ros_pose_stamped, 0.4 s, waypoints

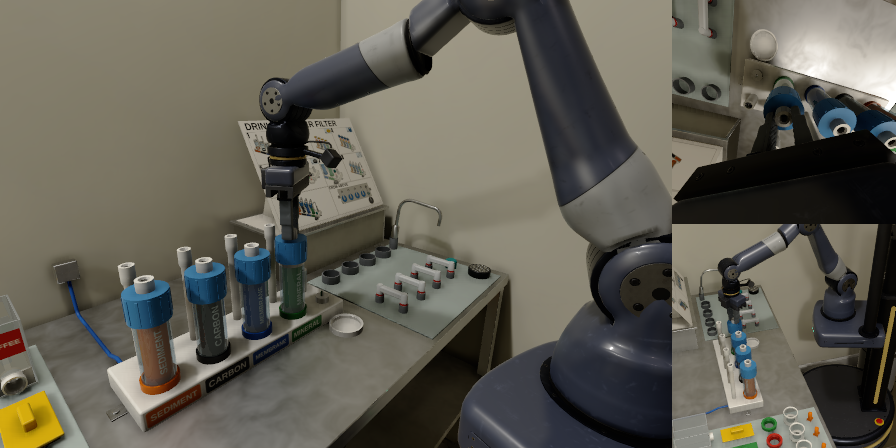R 504 246 202, 0 0 -100, -76 65 0, 22. Base. Camera -82 498 418, 82 -49 -31, -51 -86 1
pose: {position: {x: 0.5037, y: 0.2463, z: 0.2018}, orientation: {x: -0.420, y: 0.907, z: 0.001, w: 0.001}}
gripper: {position: 0.0225}
base: {forward: 0.0000, left: 0.0000, turn_left: 0.000}

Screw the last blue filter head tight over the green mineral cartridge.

pose: {position: {x: 0.5040, y: 0.2460, z: 0.2012}, orientation: {x: -0.471, y: 0.882, z: 0.000, w: 0.001}}
gripper: {position: 0.0335}
base: {forward: -0.0001, left: -0.0001, turn_left: 0.000}
